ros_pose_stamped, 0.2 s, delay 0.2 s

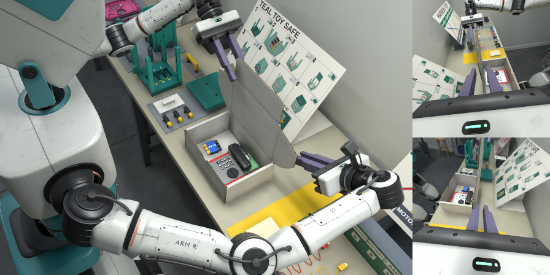R 573 -273 957, 1 82 -57, 100 -2 -1, 12. L 553 -5 1048, -1 -82 -57, -100 2 0, 30. Base. Camera 57 -634 1770, 33 53 -78, 85 -52 1
right_pose: {position: {x: 0.5729, y: -0.2732, z: 0.9573}, orientation: {x: -0.633, y: -0.622, z: -0.327, w: 0.325}}
right_gripper: {position: 0.0121}
left_pose: {position: {x: 0.5530, y: -0.0051, z: 1.0476}, orientation: {x: 0.622, y: -0.632, z: 0.324, w: 0.330}}
left_gripper: {position: 0.0303}
base: {forward: 0.0000, left: 0.0000, turn_left: 0.000}

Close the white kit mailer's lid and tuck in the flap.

right_pose: {position: {x: 0.5724, y: -0.2728, z: 0.9573}, orientation: {x: -0.633, y: -0.622, z: -0.327, w: 0.325}}
left_pose: {position: {x: 0.5531, y: -0.0050, z: 1.0476}, orientation: {x: 0.622, y: -0.632, z: 0.324, w: 0.330}}
left_gripper: {position: 0.0000}
base: {forward: -0.0001, left: 0.0000, turn_left: 0.000}
